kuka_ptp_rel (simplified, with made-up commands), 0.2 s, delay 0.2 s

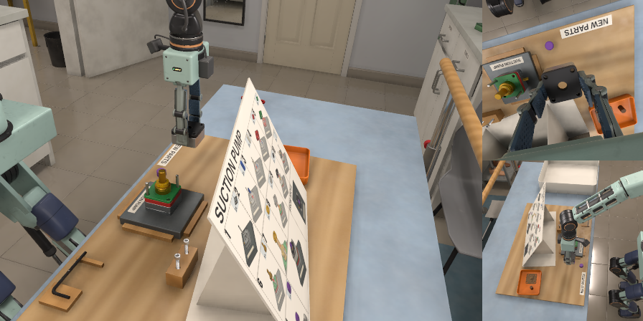R joints -11 19 5 103 -1 57 17, 480 130 147, 0 2 -100, 0 100 2, 57. Torso joints 280. Base. Camera 778 -587 569, -20 82 -54, 96 27 6

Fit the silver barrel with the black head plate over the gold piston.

PTP_REL {A1 4.16, A2 -1.06, A3 -1.64, A4 0.60, A5 0.60, A6 0.49, A7 -6.02}
GRIP(44.7)
